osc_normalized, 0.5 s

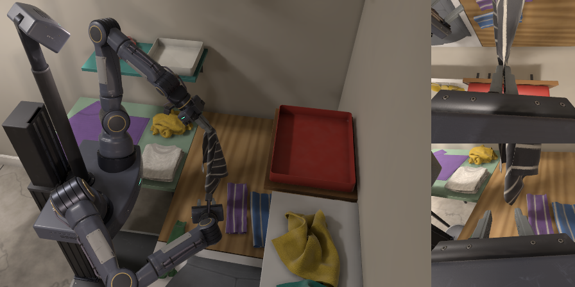R 468 -19 934, -23 86 -46, 97 25 0, 41. L 456 144 1162, 65 -13 -75, 19 98 0, 3. Base. Camera 681 -927 2154, -13 70 -70, 99 16 -2

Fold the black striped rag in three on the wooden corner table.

[-0.078, 0.122, 0.049, 0.010, -0.002, -0.075, 0.33, 0.000, 0.000, 0.000, 0.000, 0.000, 0.000, 0.92, 0.000, 0.000, 0.000]
